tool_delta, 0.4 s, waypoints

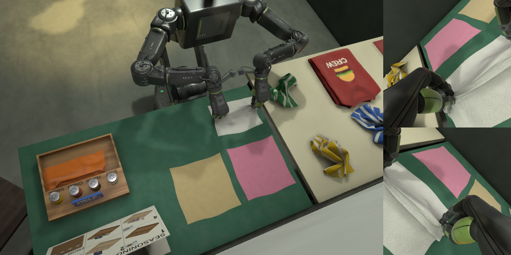R 258 1155 644, -2 100 2, 50 2 -87, 0, tips 17 50 120, 24 57 126, 5 38 120, -10 43 56, -22 41 51. L 439 1156 718, 0 100 1, -27 -1 96, 0, tips 18 -44 125, 24 -58 124, 8 -51 126, -10 -43 56, -22 -42 51. Base. Camera 1216, 10 89 44, 99 -11 0

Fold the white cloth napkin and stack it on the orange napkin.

R500499454500500501500t499506497i497488496m500500500r500500500l501499501 L500501453499500500501t499477491i499505499m497512494r500500500l501500500 B500501500
